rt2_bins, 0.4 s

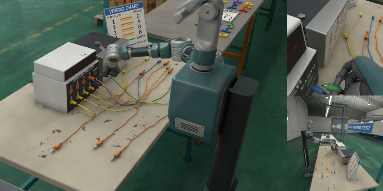R 661 -415 955, 41 17 -89, -1 -98 -19, 2, tips 18 34 106, 19 57 108, 6 45 62, -10 43 56, -22 42 51. Base. Camera -223 1110 1948, 33 -78 -53, -90 -43 7

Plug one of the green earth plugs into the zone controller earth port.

0 134 128 127 129 122 128 255 128 128 128 128 128 128 128 128 128 128 128 128 128 128 128 128 128 128
